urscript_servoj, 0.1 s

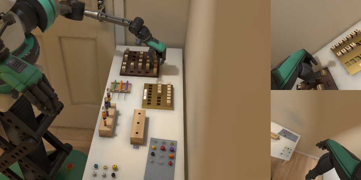R joints 99 79 -45 121 -88 104 -140, 367 -307 478, -1 0 -100, 100 0 -1, 96, tips 15 -12 123, 21 106 124, 4 106 125, -13 107 122, -28 104 102. L joints 6 63 -6 99 46 -57 28, 496 456 85, 0 0 -100, -97 -23 0, 12, tips 15 -28 124, 15 -65 126, 6 -43 74, -10 -40 66, -22 -39 59. Torso joints 304. Base. Camera 795 -789 1036, -24 71 -66, 95 31 0
servoj([1.7192, 1.3838, -0.7931, 2.1155, -1.5340, 1.8177, -2.4437]) # right
rq_move(0) # right
set_thumb([0.015, -0.012, 0.123]) # right
set_index([0.021, 0.106, 0.124]) # right
set_middle([0.004, 0.106, 0.125]) # right
set_ring([-0.013, 0.107, 0.122]) # right
set_little([-0.028, 0.104, 0.102]) # right
servoj([0.0962, 1.0932, -0.1007, 1.7215, 0.7979, -0.9946, 0.4943]) # left
rq_move(224) # left
set_thumb([0.015, -0.028, 0.124]) # left
set_index([0.015, -0.065, 0.126]) # left
set_middle([0.006, -0.043, 0.074]) # left
set_ring([-0.010, -0.040, 0.066]) # left
set_little([-0.022, -0.039, 0.059]) # left
set_torso([0.304])
set_base([0.000, 0.000, 0.0000])

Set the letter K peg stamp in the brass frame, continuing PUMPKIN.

servoj([-0.0419, 1.1611, 0.0120, 1.6566, 0.9197, -0.8954, 0.3924]) # left
rq_move(223) # left
set_thumb([0.015, -0.027, 0.125]) # left
set_middle([0.007, -0.044, 0.075]) # left
set_ring([-0.010, -0.041, 0.066]) # left
set_little([-0.021, -0.039, 0.060]) # left
set_base([0.000, 0.000, 0.0001])
